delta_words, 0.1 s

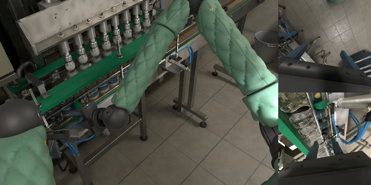R -281 741 642, -81 45 38, 33 88 -34, 42. L -253 581 322, 0 100 0, 0 0 -100, 110. Camera 1770, -4 69 72, 100 5 0

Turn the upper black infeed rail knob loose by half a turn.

R left 18 down 7 away 4 tipaway 2 ccw 2 tipleft 1 L right 1
